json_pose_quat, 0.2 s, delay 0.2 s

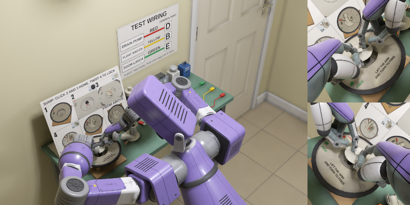R 439 100 81, -13 12 -98, 91 41 -7, 0, tips 33 78 95, 28 109 121, 5 40 64, -10 38 59. L 438 202 81, -13 -13 -98, -91 41 7, 0, tips 32 -78 94, 29 -109 121, 5 -40 64, -10 -37 58. Base. Camera -588 797 1337, 57 -52 -63, -68 -73 -1
{"right": {"position": [0.439, 0.100, 0.081], "rotation": [0.090, -0.542, -0.835, -0.016], "gripper": 0.000, "thumb": [0.033, 0.078, 0.095], "index": [0.028, 0.109, 0.121], "middle": [0.005, 0.040, 0.064], "ring": [-0.010, 0.038, 0.059]}, "left": {"position": [0.438, 0.202, 0.081], "rotation": [0.091, 0.543, -0.835, 0.016], "gripper": 0.000, "thumb": [0.032, -0.078, 0.094], "index": [0.029, -0.109, 0.121], "middle": [0.005, -0.040, 0.064], "ring": [-0.010, -0.037, 0.058]}, "base": [0.000, 0.000, 0.000]}

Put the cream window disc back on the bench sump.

{"right": {"position": [0.428, 0.102, 0.069], "rotation": [0.092, -0.536, -0.839, -0.016], "index": [0.034, 0.113, 0.120]}, "left": {"position": [0.428, 0.200, 0.069], "rotation": [0.092, 0.538, -0.838, 0.016], "index": [0.033, -0.114, 0.119], "ring": [-0.010, -0.037, 0.059]}}
